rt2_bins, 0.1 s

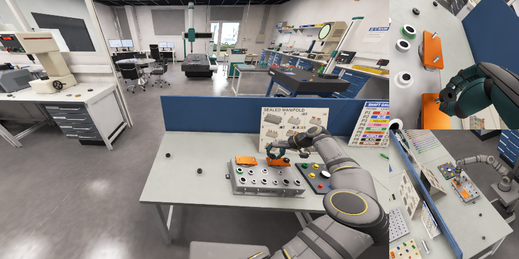R 519 -226 123, 0 0 -100, 64 77 0, 22, tips 13 21 105, 21 55 106, 5 54 105. Base. Camera 27 162 639, 81 4 -59, 5 -100 0

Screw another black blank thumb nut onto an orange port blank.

0 128 128 126 128 128 128 233 128 127 128 128 128 128 128 128 128 128 128 128
